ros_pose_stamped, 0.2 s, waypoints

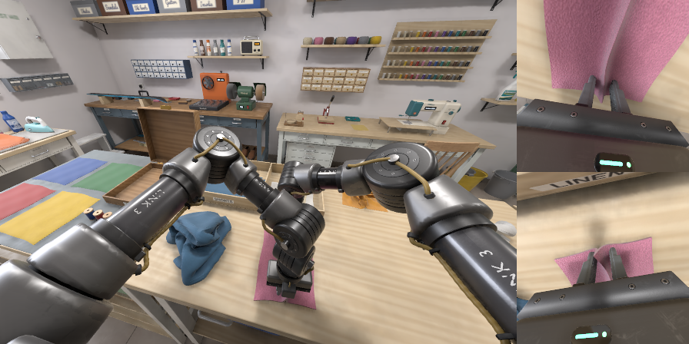R 561 8 876, 0 -1 -100, 7 -100 1, 24. L 363 -7 876, 0 0 -100, 8 -100 0, 26. Base. Camera 135 20 1450, 80 19 -57, 23 -97 0
right_pose: {position: {x: 0.5613, y: 0.0079, z: 0.8764}, orientation: {x: 0.999, y: 0.037, z: 0.000, w: 0.003}}
right_gripper: {position: 0.0238}
left_pose: {position: {x: 0.3633, y: -0.0070, z: 0.8762}, orientation: {x: -0.999, y: -0.038, z: 0.000, w: 0.001}}
left_gripper: {position: 0.0258}
base: {forward: 0.0000, left: 0.0000, turn_left: 0.000}

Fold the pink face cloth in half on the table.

right_pose: {position: {x: 0.5616, y: 0.0076, z: 0.8745}, orientation: {x: 0.999, y: 0.039, z: -0.001, w: 0.001}}
right_gripper: {position: 0.0236}
left_pose: {position: {x: 0.3635, y: -0.0071, z: 0.8744}, orientation: {x: -0.999, y: -0.039, z: 0.001, w: 0.002}}
left_gripper: {position: 0.0249}
base: {forward: -0.0001, left: 0.0000, turn_left: 0.000}
